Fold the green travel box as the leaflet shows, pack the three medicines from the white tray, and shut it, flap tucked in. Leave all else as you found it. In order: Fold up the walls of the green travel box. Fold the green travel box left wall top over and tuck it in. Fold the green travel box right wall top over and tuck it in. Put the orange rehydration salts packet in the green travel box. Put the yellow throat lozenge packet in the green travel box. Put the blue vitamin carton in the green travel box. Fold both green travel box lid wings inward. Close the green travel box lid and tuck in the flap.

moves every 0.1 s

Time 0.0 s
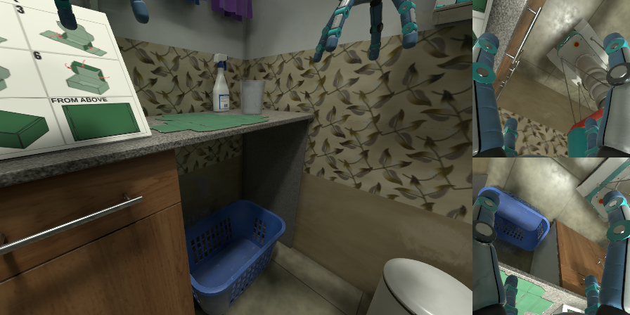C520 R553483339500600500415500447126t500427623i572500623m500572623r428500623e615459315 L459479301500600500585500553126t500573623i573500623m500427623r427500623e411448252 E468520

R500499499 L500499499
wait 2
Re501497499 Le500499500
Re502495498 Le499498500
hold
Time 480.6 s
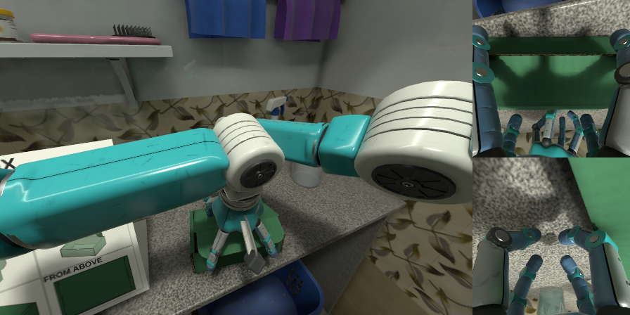C529 R487589346476597507416483449035t500476623i520500623m500524623r476500624e548519290 L501576309494596527446520418126t500577620i582500619m500437623r437500624e438523264 E488530

Ri516500502 L495501511
L496501510
L497501507
Ri510500501 Lt500509496i504500497
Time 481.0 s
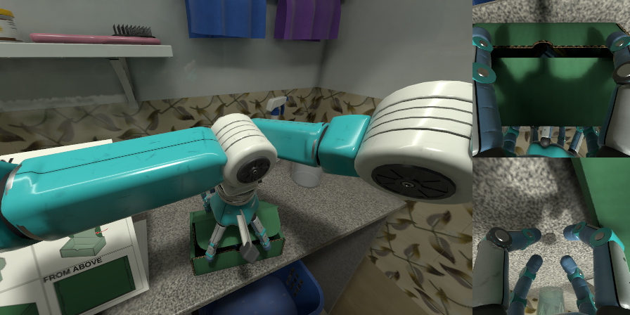C529 R487588346476597506416482449035t500476623i527500624m500524623r476500624e548519290 L500576313494596528446520418124t500575621i579500621m500437623r437500624e439523264 E488530

Ri508500501 Lt500512494i506500495
Ri506500501 Lt500512494i506500495
Ri504500501 Lt500504498i506500495
Ri503500501 L499499501501499500500t500495503i502500497
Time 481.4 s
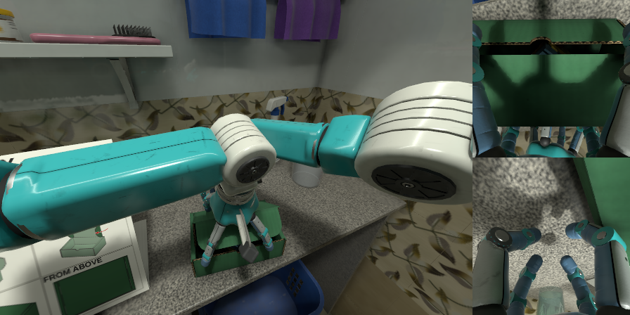C529 R487588345476597506416482449035t500476623i530500624m500524623r476500624e548519290 L500577313494596528446520419126t500587615i586500616m500437623r437500624e439522264 E488530

Ri501500500 Lt500486508i498500501
Ri501500500
Ri499500500 L499499504501500500500t500495503
L498499509502500500500
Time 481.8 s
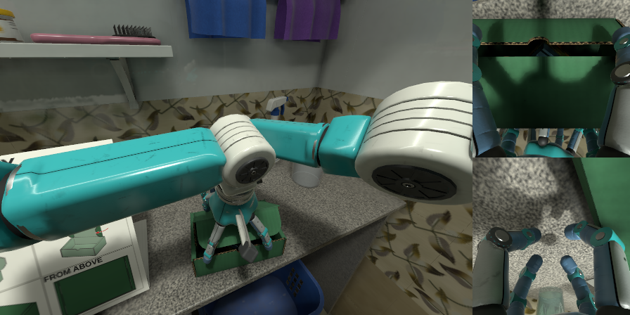C529 R487588345476597506416483449035t500476623i527500624m500524623r476500624e548519290 L499577314493596529446521418126t500580620i584500616m500437623r437500624e438523264 E488530

Ri499500500 L497498511504500501500t500501499
L496497511506500501500t500501499
L496496510507500501500
L496496510507500502500t500499501i499500501
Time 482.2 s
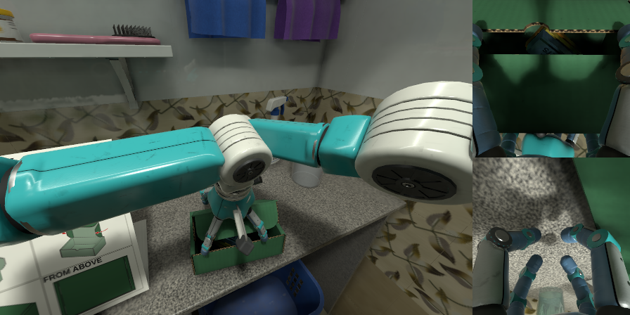C529 R487588345476597506416483449035t500476623i523500623m500524623r476500624e548519290 L498576318492593536447526420126t500583617i585500616m500437623r437500624e438522265 E488530

L496496510508500502500t500496503
L497496509507500502500t500492504
L498497506505500501500t500489505
hold
